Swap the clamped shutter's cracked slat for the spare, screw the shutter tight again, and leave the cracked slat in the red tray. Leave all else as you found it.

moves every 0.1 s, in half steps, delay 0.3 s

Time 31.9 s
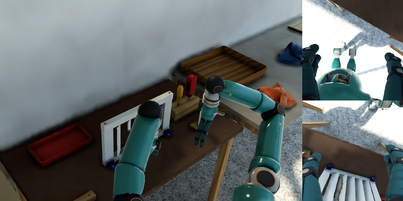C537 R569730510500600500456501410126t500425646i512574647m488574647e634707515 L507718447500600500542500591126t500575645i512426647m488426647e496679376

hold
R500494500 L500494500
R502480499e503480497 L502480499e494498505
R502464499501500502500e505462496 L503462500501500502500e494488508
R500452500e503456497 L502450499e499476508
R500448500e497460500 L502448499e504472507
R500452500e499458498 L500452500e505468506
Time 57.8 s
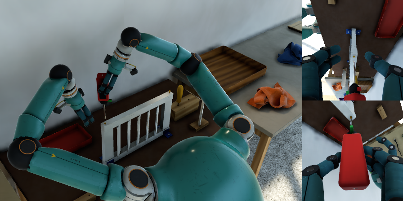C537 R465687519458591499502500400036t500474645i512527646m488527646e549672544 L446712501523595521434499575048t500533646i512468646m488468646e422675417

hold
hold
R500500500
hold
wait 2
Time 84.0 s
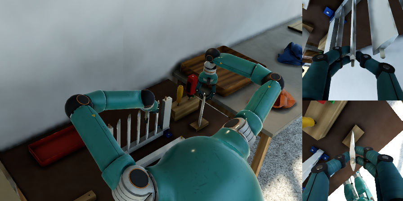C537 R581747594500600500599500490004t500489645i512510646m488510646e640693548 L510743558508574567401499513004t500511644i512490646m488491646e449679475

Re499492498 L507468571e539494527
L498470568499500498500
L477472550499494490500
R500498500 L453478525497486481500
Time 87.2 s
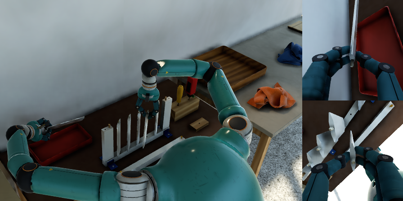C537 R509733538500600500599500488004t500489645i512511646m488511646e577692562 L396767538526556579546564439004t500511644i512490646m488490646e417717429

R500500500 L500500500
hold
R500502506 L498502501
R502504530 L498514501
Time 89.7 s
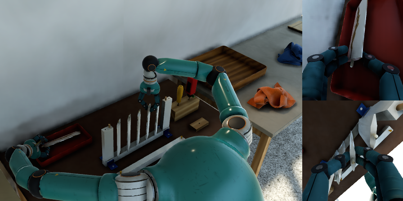C537 R511742560503600499599497487004t500489645i512510646m488511646e583697564 L391788537525554580558558443022t500521645i512481646m488482647e421731436

R500502500t500517492i500485493m500485493 L500498500t500498500
R500508500t500504499i500496499m500496499 L500496500
R500512500t500499500i500501500m500501500 L502496499
R500508500t500498500i500502500m500502500 L503496495
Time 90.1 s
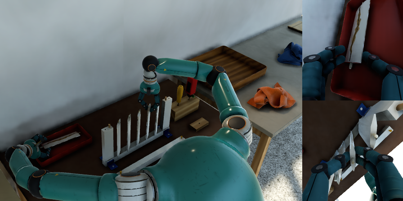C537 R511742560503600499599497487004t500489645i512510646m488511646e583697564 L391788537525554580558558443032t500527645i512477646m488478646e421731436

Rt500497500i500503500m500503500 L504496489
Ri500503500m500503500 L502496487
L502494487
Rt500499500 L499492487
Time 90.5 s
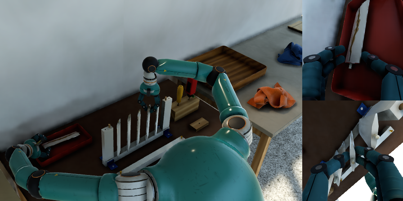C537 R511744560503600500599497487008t500487645i512512647m488512647e583698564 L392788536525554580558558443031t500525645i512477646m488477646e421731435

Rt500498500i500501500m500501500 L498492489t500499500
L499496493
Rm500501500
hold
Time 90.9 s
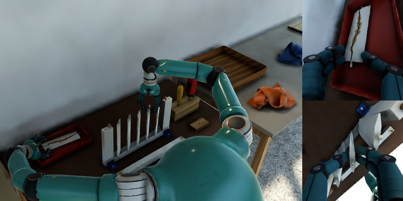C537 R511744560503600499599497487013t500485645i512515647m488515647e583698564 L392786534525554580558558443031t500525645i512477646m488477646e420729431

hold
R500482500t500494500i500506500m500505500 L496490495t500507500i500493500m500493500
R500462500t500486500i500514500m500514500 L491478489t500509500i500490500m500490500
R502446499t500484500i500516500m500516500e498462494 L485456476
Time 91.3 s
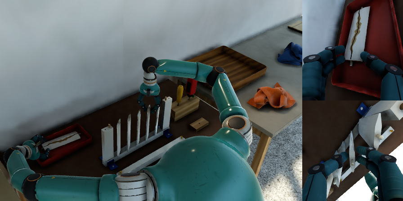C537 R511744560503600499599497487015t500483645i512516647m488516647e583698564 L392786533525554580558558443030t500524645i512477646m488477646e419729429

R509442495500502500500e506448492 L484440464
R528448483498508501500e527458495 L493432456500504503500
R550464472496516501500e551474498 L510436454501510507500
R573484462494524502500e577488499 L537450457506530519500
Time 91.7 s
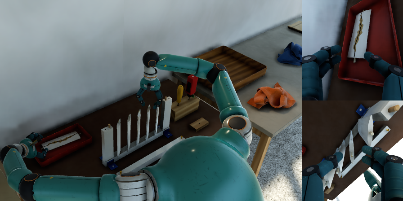C537 R511735560503600500599497487042t500470646i512528647m488529647e583694564 L389779529525554580558558443047t500532645i512468646m488469647e418726427

R588500455494528505500 L560464463509550529500
R585526460493530504500 L579482465509558535500
R570542470493530504500 L584480466512560538500
R553568485493530504500 L589486467510562536500
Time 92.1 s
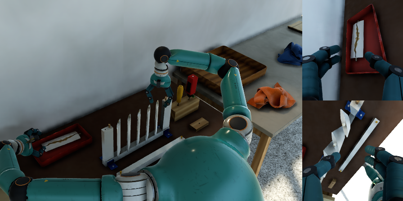C537 R524729553501600497596499473049t500466646i512532647m488533647e594687563 L394767519532555577542565436049t500533645i512467646m488467647e416716415

R538586498493530504500 L588486470510560536500
R528602507493530504500 L592488475510560536500
R523610511494530505500 L592492478510560536500
R522610513494530505500 L593494482510560536500
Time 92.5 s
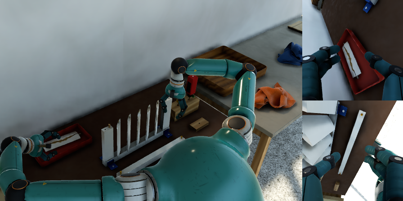C537 R538740548495600493588501452049t500466646i512532647m488533647e613690560 L413763512548561563492575434049t500533645i512467646m488467647e416712409

R522608513494530505500 L595496483510560536500
R518592511495524504500 L596498485509560537500
R515570508497518503500 L597500486509562537500
R508538503498510501500 L597500486510560536500
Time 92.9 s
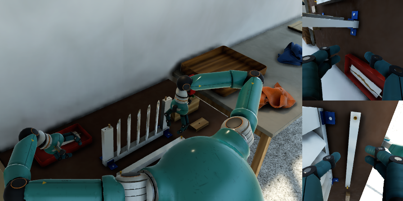C537 R543764550490599489575500434049t500466646i512532647m488533647e623697559 L434761507555570545445571455049t500533645i512467646m488467647e416708407

L600502487510560536500
R500500500 L597504489510560536500
L593510493510558536500
L589522499510558536500e508502578
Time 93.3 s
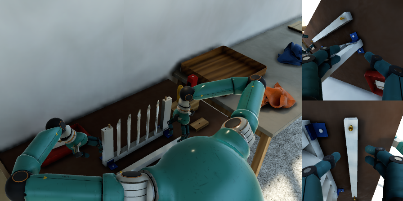C537 R545777551487598488567500425049t500466646i512532647m488533647e626703558 L455761503549583527415553494049t500533645i512467646m488467647e416707413

L585536505509560537500
L581550514509560537500
L574558517509558535500
L560552517509550529500
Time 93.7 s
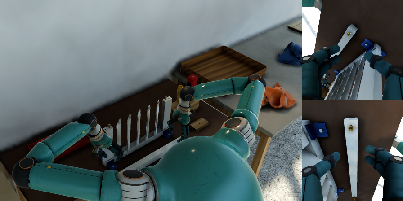C537 R545777551487598488567500425049t500466646i512532647m488533647e626702558 L475765502534593515411527538049t500533645i512467646m488467647e416707426

L546540513507536523500
L527522506503520513500
hold
hold
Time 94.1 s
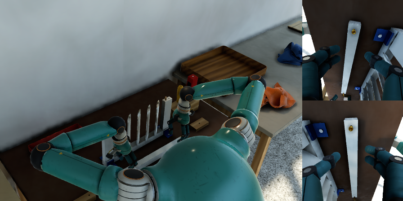C537 R545777551487598488567500425049t500466646i512532647m488533647e626702558 L490777505516598511430503571049t500533645i512467646m488467647e423712448

hold
R500526503501502502500t500504500i500495500m500495500 L500522500502500499500t500497500i500504500m500504500
R501552504501504502500t500505500i500494500 L500544503502502499500t500496500i500505500m500505500
R501560502t500505500m500495500 L500554503m500505500e503526500
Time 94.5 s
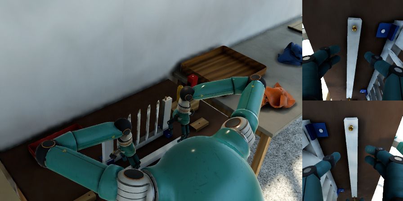C537 R545777551487598488567500426049t500466646i512532647m488533647e626702558 L492778505513599511434500576049t500533645i512467646m488467647e425713453

R500550500t500505500i500494500m500494500 L501548502t500496500i500505500m500505500
R500534500t500505500i500494500m500494500 L500534500t500496500i500505500m500505500
R500518500t500505500i500494500m500494500 L500518500t500496500i500505500m500505500
Rt500505500i500494500m500494500 Lt500496500i500505500m500505500
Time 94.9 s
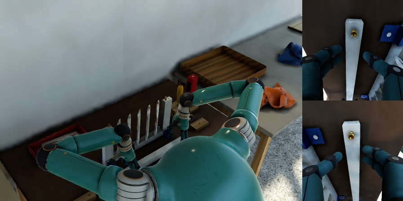C537 R545787552486598489565500424040t500471646i512527647m488528647e626706558 L492787505513598511435500576041t500530645i512471646m488472647e426718453

Rt500505500i500494500m500494500 Lt500496500i500505500m500505500
R500500500t500505500i500499500m500494500 Lt500496500i500505500m500505500
Rt500501499i500498499m500499499 Lt500496500i500505500m500505500
Rt500511496i500490497m500492497 Lt500499500i500505500m500502500
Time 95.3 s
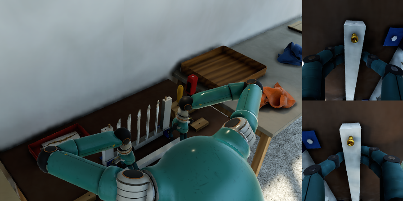C537 R545790552486598489565501424027t500477646i512521647m488521647e625709559 L492791505513598512435500576031t500525645i512477646m488478647e426720453

Rt500521491i500482493m500483493 Lt500491497i500507497m500507497
Rt500529486i500477490m500478490 Lt500481492i500514494m500515494
Rm500479491 Lt500472487i500520491m500521491
Ri500478491
Rt500527487 Li500520492m500521492
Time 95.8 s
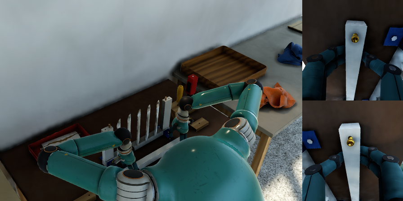C537 R545790552486598489565501424023t500479645i512518647m488519646e625709559 L492791505513598512435500576024t500522645i512481646m488481646e426720453

R500496500 L500498500
R500488500 L499488498
R500472500 L499472498
R500444500 L500444500
